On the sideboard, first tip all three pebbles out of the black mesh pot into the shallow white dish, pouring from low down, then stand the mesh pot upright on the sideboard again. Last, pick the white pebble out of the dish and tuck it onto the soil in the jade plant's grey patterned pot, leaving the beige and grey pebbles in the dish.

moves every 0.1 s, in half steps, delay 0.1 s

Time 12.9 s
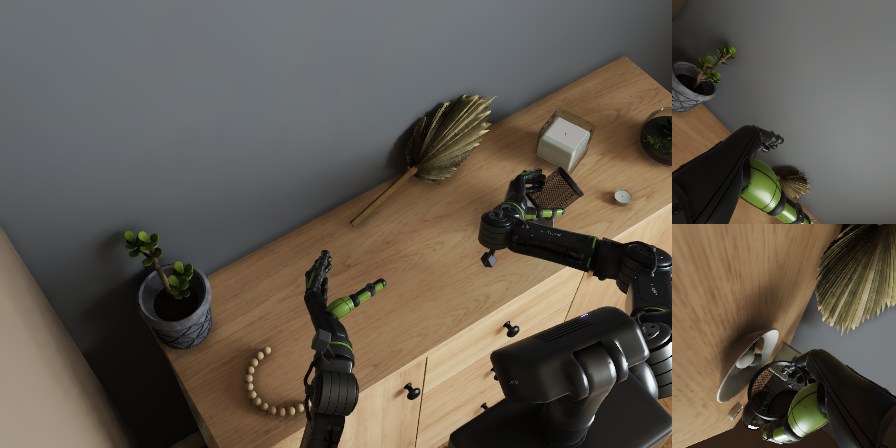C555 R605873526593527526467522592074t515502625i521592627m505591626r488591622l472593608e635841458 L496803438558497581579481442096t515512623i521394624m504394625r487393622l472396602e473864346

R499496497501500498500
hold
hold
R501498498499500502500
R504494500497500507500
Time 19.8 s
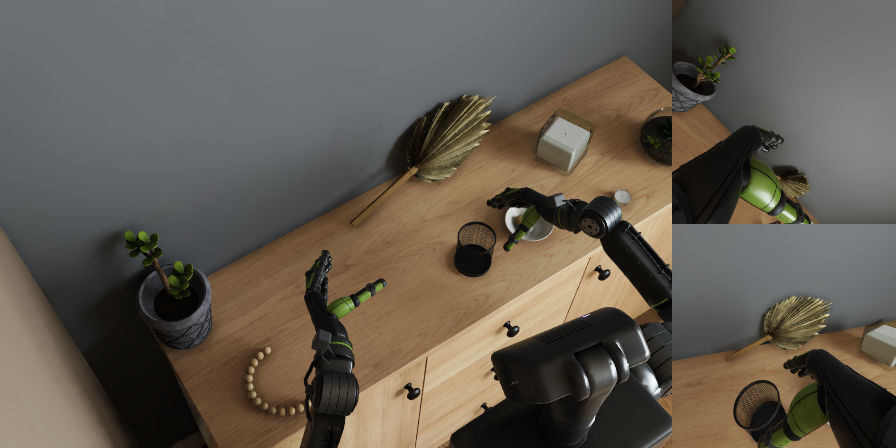C555 R577859504431571489484500599096t515490624i521603625m504604625r488605622l472603603e660853431 L496803438558497581579481442096t515512623i521394624m504394625r487393622l472396602e473864346

R514464512
R508478506
hold
hold
hold
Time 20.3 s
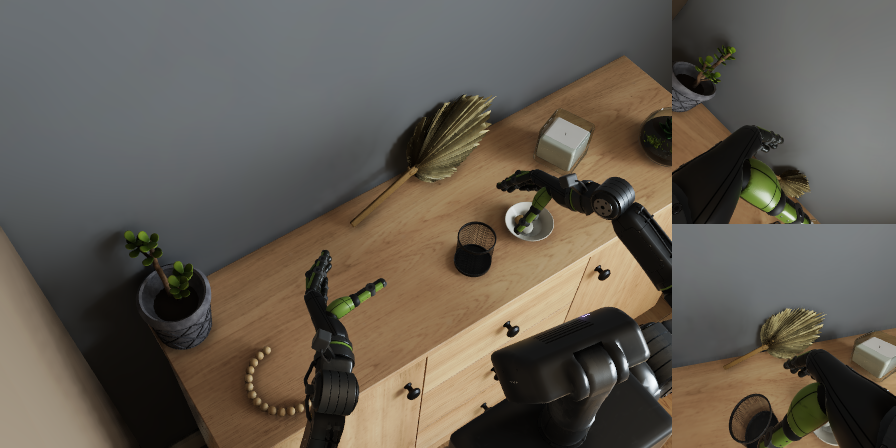C555 R580852506431571489484500599096t515490624i521603625m504604625r488605622l472603603e661850433 L496803438558497581579481442096t515512623i521394624m504394625r487393622l472396602e473864346

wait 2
Ri499501500m500493500r500498500
Rt500499500i497502499m500468494r500480500l501492504
Ri495502499m501446472r501449485l503463505
Rt500498500i495502499m502450455r502441460l507439485
Rm502472460r502458447l506446460
Rm501491478l504472455
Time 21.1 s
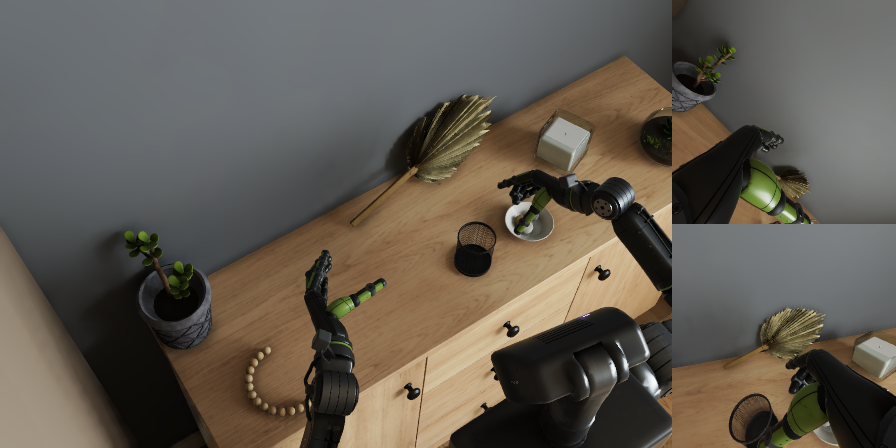C555 R580853506431571489484500599073t515488623i516605624m506547591r489547596l477552601e661850433 L496803438558497581579481442096t515512623i521394624m504394625r487393622l472396602e473864346

Rm500498493r501497485
Rm500499495r500500498l500501488
Rt500510502i500495502r500500497l500501495
R502500501503494499500t500517502i500489502r500501496
R505504504504486495500i500489501
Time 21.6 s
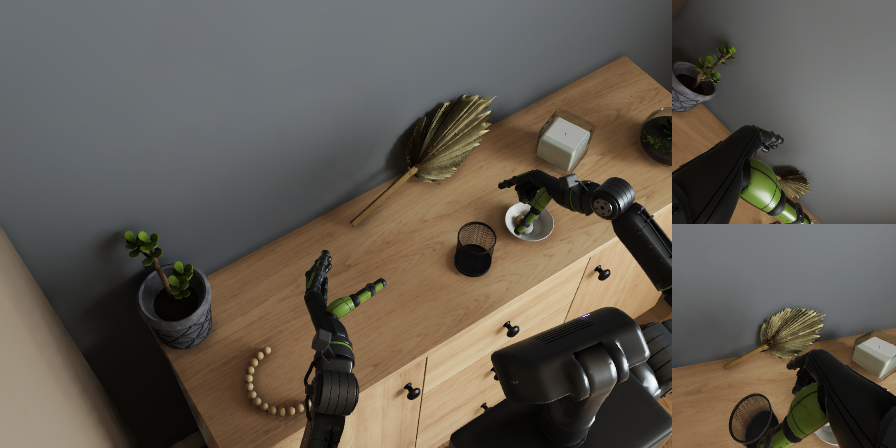C555 R580853506431571489484500599066t515492624i515603625m506543575r490540568l479539561e661850433 L496803438558497581579481442096t515512623i521394624m504394625r487393622l472396602e473864346

R510508506505478493500t500511500i500488500
R513510510508474492500t500509499i500490499
R514514512508470490500t500510499i500488500
R514514512508468490500t500512500i500487500
R514514512508468490500t500511500i500487500
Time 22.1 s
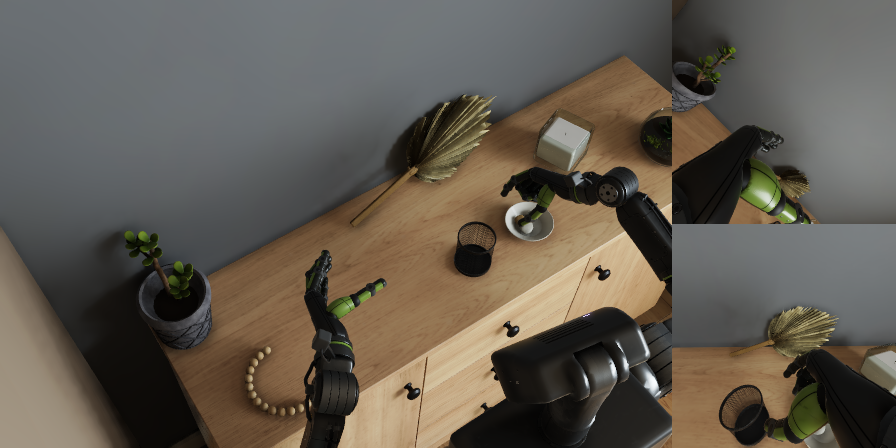C555 R583856509439576479464497593039t515510624i515586625m506543575r490540566l478539560e661847437 L496803438558497581579481442096t515512623i521394624m504394625r487393622l472396602e473864346

R514514512508468490500m500500499r500500499l501500499
R514514512508468490500t500501500i500497500r500499500
R514514514510468491500t500501500i500498500r500499500
R514514514510468491500t501511498i501487498m500500499r500500499l500500499
R514514514508468490500t500501500i499499500m500500501r500501500l500500501
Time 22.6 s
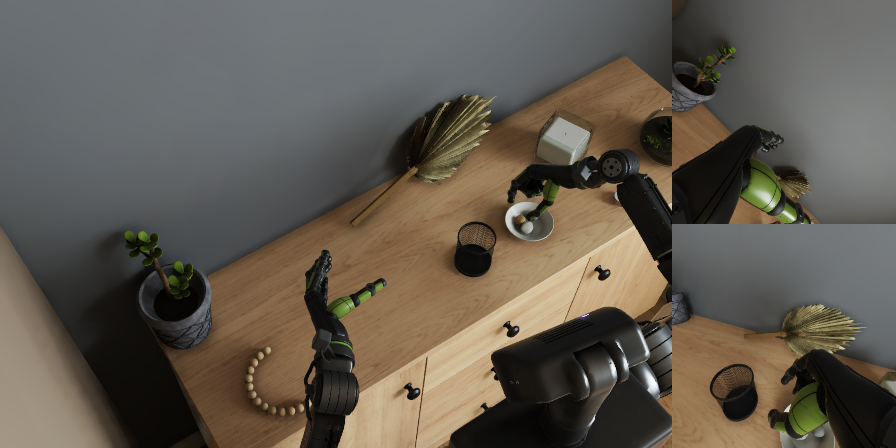C555 R588862513456584468434494575023t515520624i515573625m506543574r490540566l479539559e655843446 L496803438558497581579481442096t515512623i521394624m504394625r487393622l472396602e473864346

R514514514508468490500t501509498i501491498m500500499r500501499l500500499
R515516515509468489500t499495501i499506501m500501501r500500501l500500501
R515516517509468489500
R515516517510468491500
R513514516509470493500
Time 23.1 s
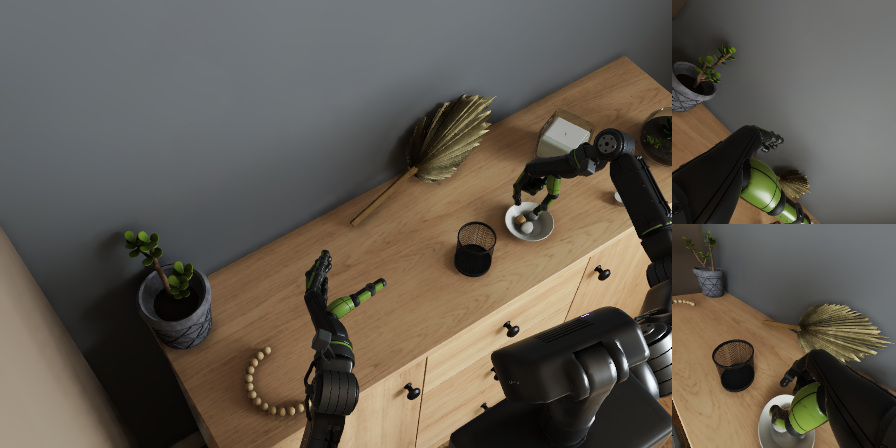C555 R593867518475590463414497551020t515522624i515571625m506544574r490540566l479539560e645838456 L496803438558497581579481442096t515512623i521394624m504394625r487393622l472396602e473864346

R511512515508474492500t500499500
R510508513506480492500
R508506508505486493500
R504502502503492497500
hold
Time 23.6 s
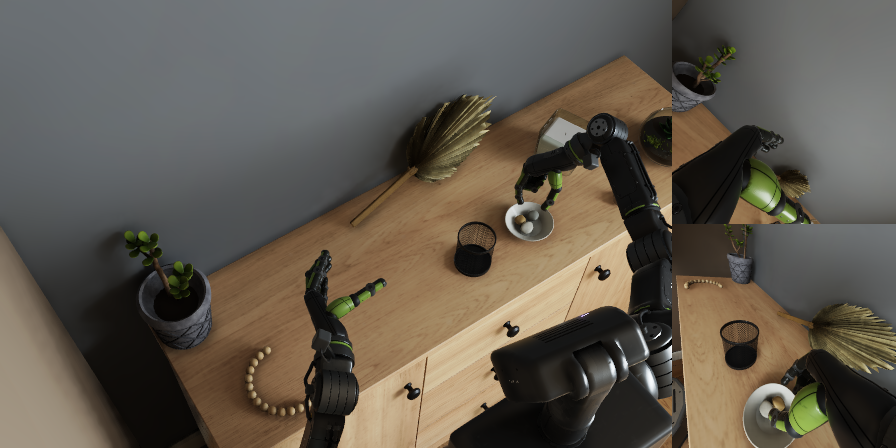C555 R596871522487592464406500533022t515521624i515572625m506544574r490540566l479539560e639833461 L496803438558497581579481442096t515512623i521394624m504394625r487393622l472396602e473864346

hold
hold
R496514494500494500500i500501500
R493534491500488500500
R492550488500486500500
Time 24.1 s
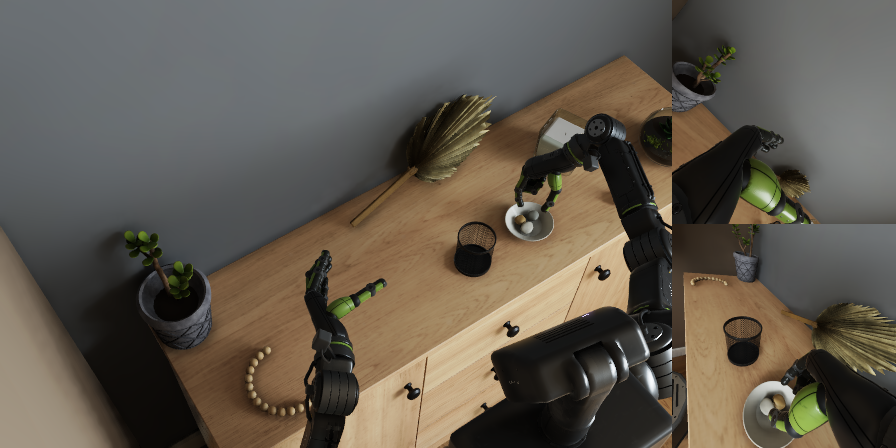C555 R596873521489593464404500529022t515521624i515573625m506544574r490540566l479539560e638833461 L496803438558497581579481442096t515512623i521394624m504394625r487393622l472396602e473864346

R492556488500484500500
R494548489500488500500
R496532488
R499516491
R500502496
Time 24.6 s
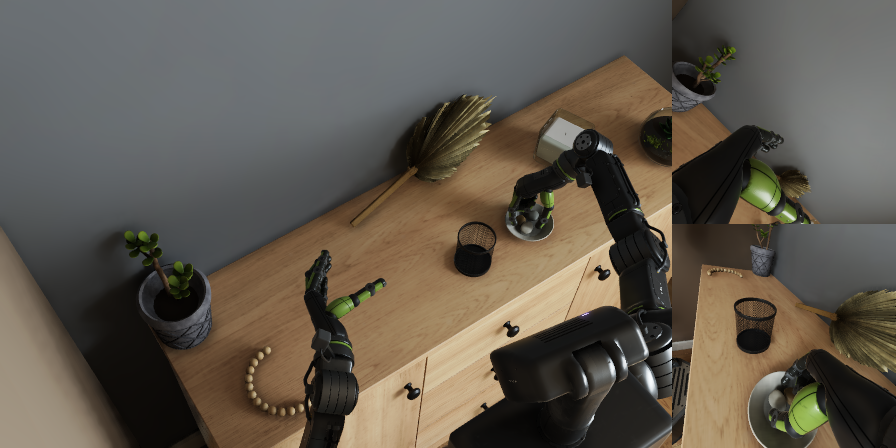C555 R595886519493593463402500520023t515521624i515573625m506544574r490540566l479539560e632836462 L496803438558497581579481442096t515512623i521394624m504394625r487393622l472396602e473864346

hold
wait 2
R499500497
R499504497
R499506497
R499496497
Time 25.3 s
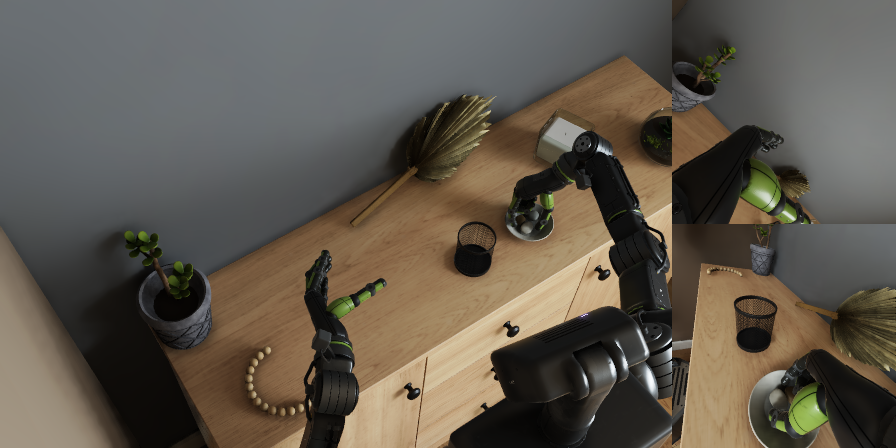C555 R595887519492593463402500520022t515521624i515573625m506544574r490540566l479539560e632836462 L496803438558497581579481442096t515512623i521394624m504394625r487393622l472396602e473864346

hold
hold
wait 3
R502498496t500501500i499499500
R502500496502498501500t500505500i499495500
R501502498i500495500
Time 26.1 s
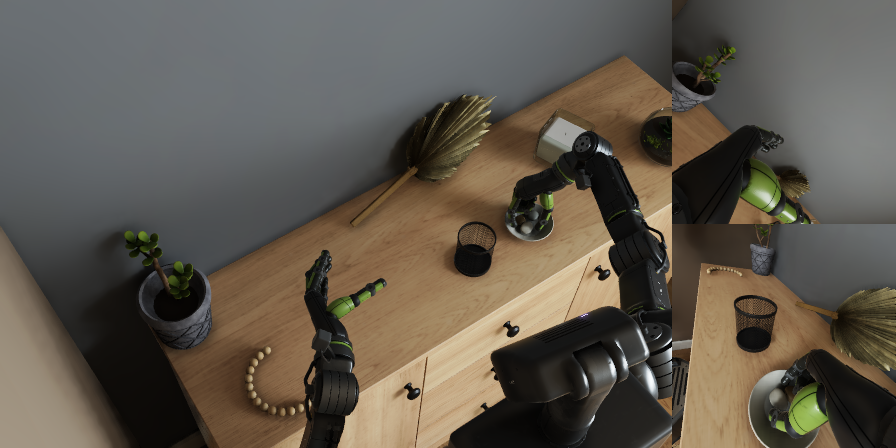C555 R595887519493593463402500520022t515521624i515573625m506544574r490540566l479539560e632836462 L496803438558497581579481442096t515512623i521394624m504394625r487393622l472396602e473864346

R499502497t500505500i500495500
R499500497t500504500i500494500
R502500496t500504500i500495500
Rt500505500i500494500
Rt500505500i501494500
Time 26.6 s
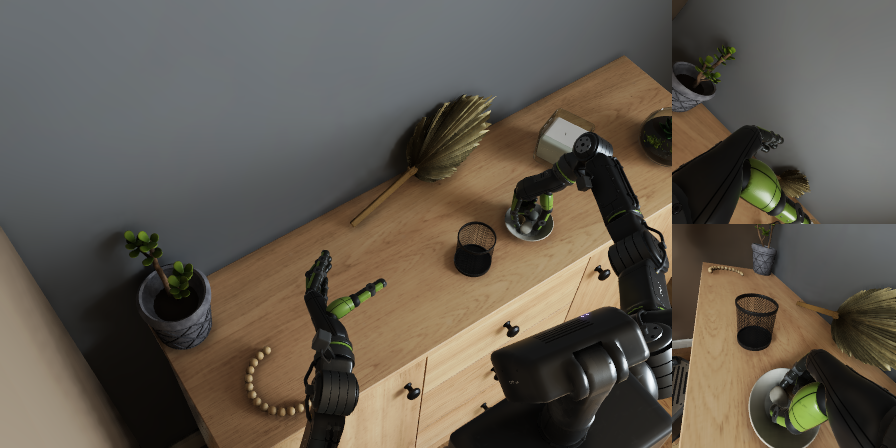C555 R595888519493593463402500519012t515527625i515565626m506544574r490540566l479539560e632836462 L496803438558497581579481442096t515512623i521394624m504394625r487393622l472396602e473864346

Rt500505500i501494500
Rt500505500i501494500
Rt500503499i500497499
Rt500507498i501493498m500500499r500500498l500500498
Rt500511496i501490496m500500497r500500497l501500497
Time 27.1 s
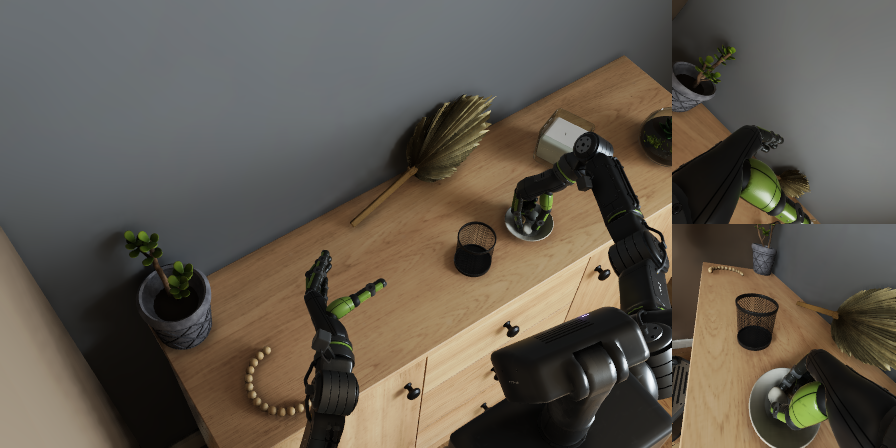C555 R595888519493593463402500519007t516530625i516560626m506544574r490540566l479539560e632836462 L496803438558497581579481442096t515512623i521394624m504394625r487393622l472396602e473864346

hold
Rt500512497i501489497m500500497r500500497l501501497
R499496497m500500497r500500497
Ri502490497m500500497l501500498
R499494497t500510497i501492497m500500497r500500497l500500498
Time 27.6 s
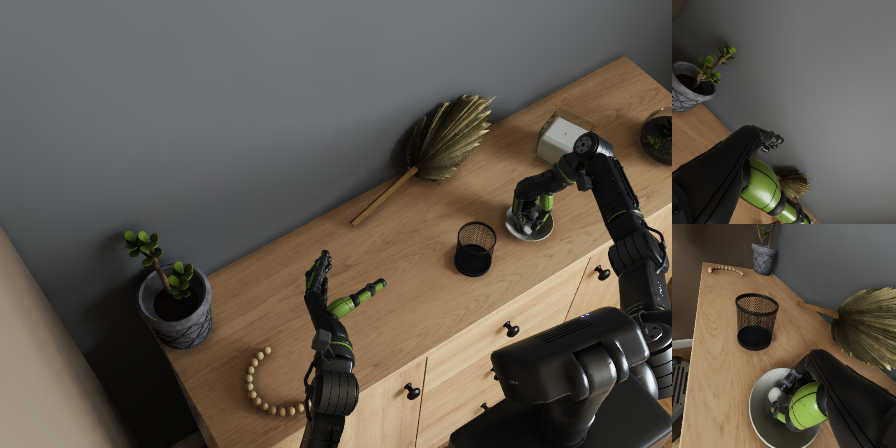C555 R595888519493593463402500519006t515531624i516559626m506544570r490540562l479540556e632836462 L496803438558497581579481442096t515512623i521394624m504394625r487393622l472396602e473864346

Rt501511497i502491497m500500497l500500498
R500496496m500500497r500501497l500500498
R500496496m500500497l500501498
R499494497t501508498i501493498m500500497r500501498
R499494497i501492497m500500497
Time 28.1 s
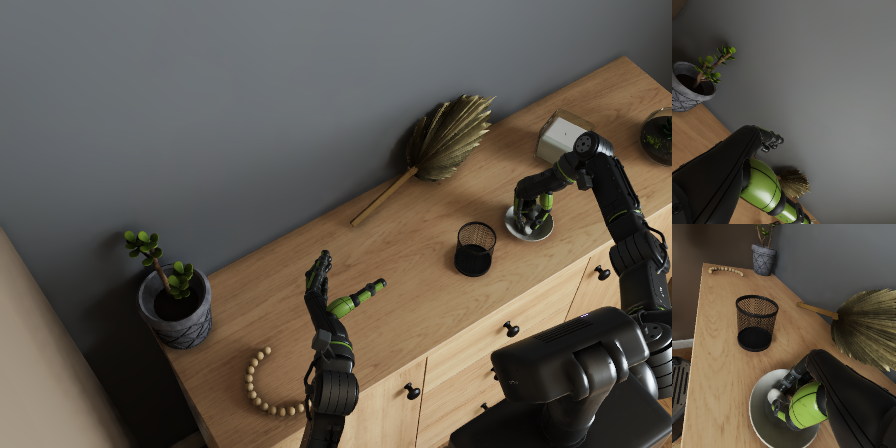C555 R595887519493593463402500519002t516534624i517557625m506545566r490541558l479540552e632836462 L496803438558497581579481442096t515512623i521394624m504394625r487393622l472396602e473864346

R499492497i500493497r499501499l500501499
R501490498t500503499i500496498
R501486498i500499499m500500502r499501501l500500501
R499480497i500499500m500500503
R500476496r500500502l501499502
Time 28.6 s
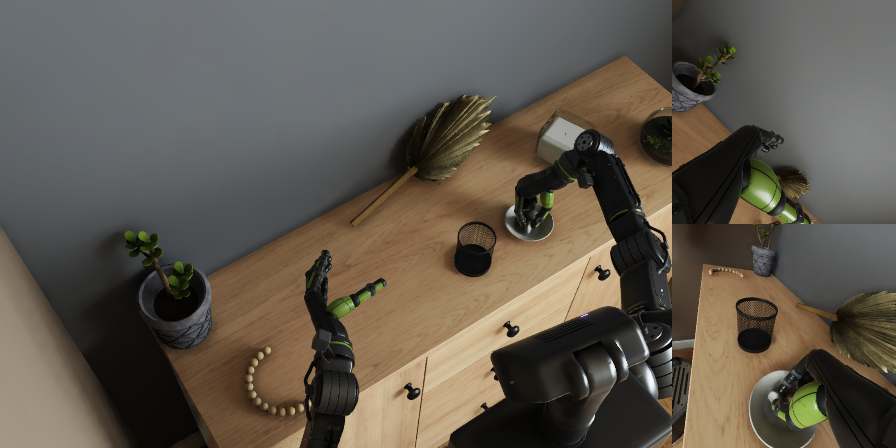C555 R595884519493593463402500519001t516535624i516556624m506545564r490542557l478541552e633836462 L496803438558497581579481442096t515512623i521394624m504394625r487393622l472396602e473864346

R500470496m500499502r500500502
R499466497l501500501
R499466497i500498499m500500501l500500501
R500470496m500500501
R500480496
